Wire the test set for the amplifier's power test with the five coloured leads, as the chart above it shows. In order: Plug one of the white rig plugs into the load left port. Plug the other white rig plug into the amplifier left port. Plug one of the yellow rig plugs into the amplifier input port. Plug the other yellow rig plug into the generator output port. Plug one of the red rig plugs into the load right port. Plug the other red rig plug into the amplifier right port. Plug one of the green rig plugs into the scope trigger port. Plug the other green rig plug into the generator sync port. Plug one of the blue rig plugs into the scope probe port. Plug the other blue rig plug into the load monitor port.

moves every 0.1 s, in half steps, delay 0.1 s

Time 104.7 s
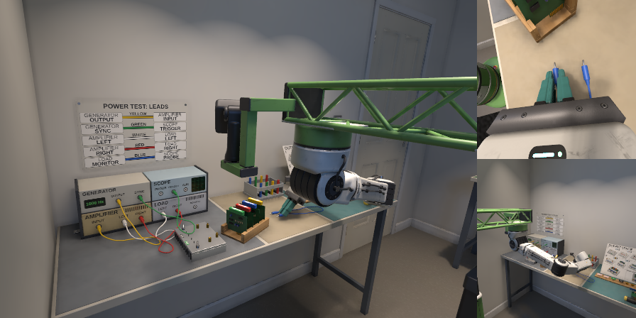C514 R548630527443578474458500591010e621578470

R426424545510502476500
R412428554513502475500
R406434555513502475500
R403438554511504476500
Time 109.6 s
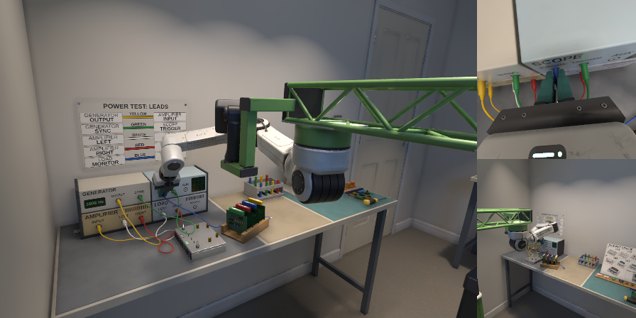C514 R418604507466578553584500554011e514535501

hold
hold
R500498500500500500500
hold
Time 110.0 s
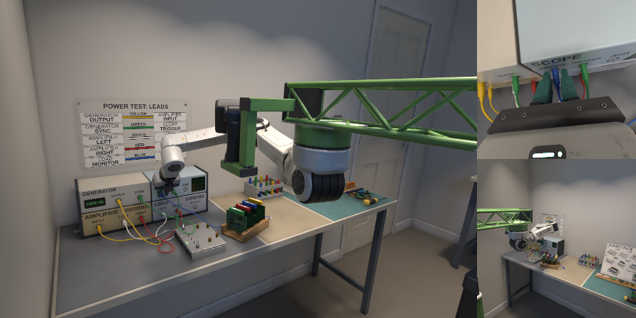C514 R418604508466577554585500553021e513535501

hold
hold
R504490493500500500515
R511480486
R521468481498506499500
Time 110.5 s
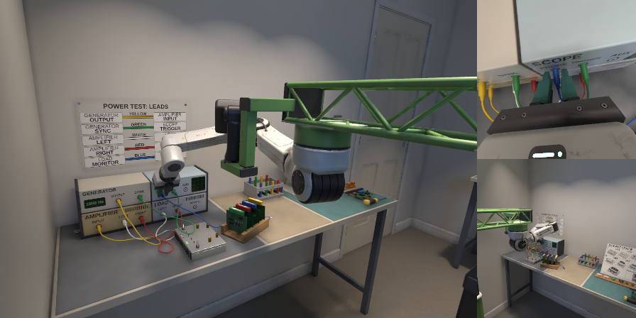C514 R418603507466577554585500553021e513534501

R534466481494514495500
R552474491486526489500
R569488507480540487500
R581500520473550487500
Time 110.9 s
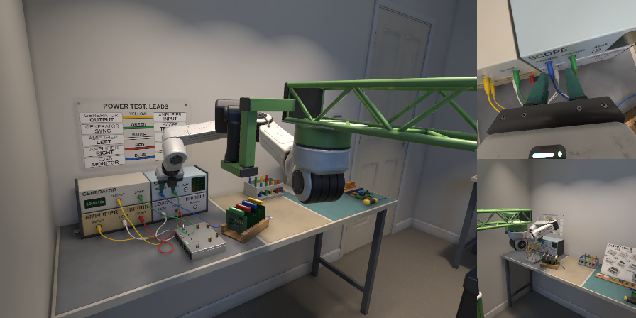C514 R426597504474580554590499544036e516530500

R589506524469556488500
R592508527470558490500
R593508524470558492500
R595508524474560495500
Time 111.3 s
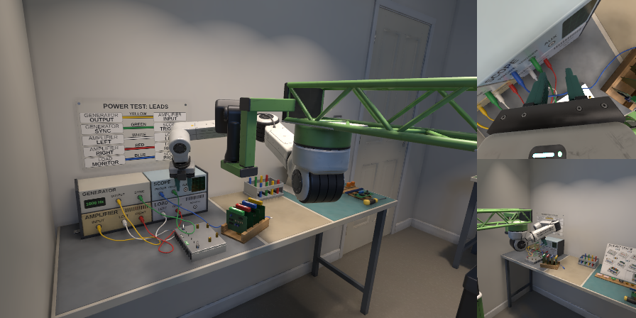C514 R444598509500592540600497507036e523531503

R597508525477562499500
R601506524481564499500
R601506522485564500500
R602506520489564499500
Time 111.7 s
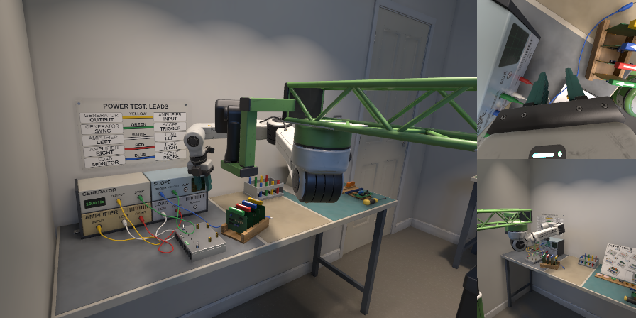C514 R465599514516597519593493463036e538534507

R602506521493564496500
R601504522498564492500
R600504520501562489500
R597502517502560485500
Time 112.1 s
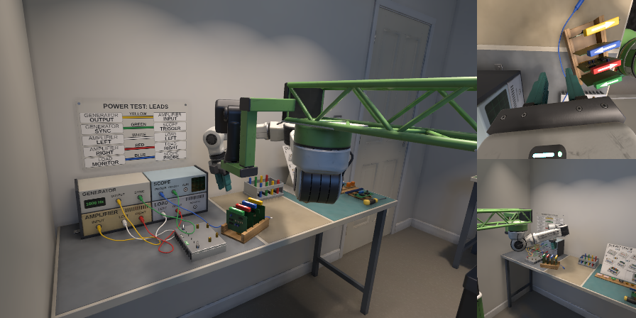C514 R486601519523597505565488425036e554535508

R595502517502560480500
R591504519503558476500
R589508517500554473500e518476490
R584522516498552471500e507482494
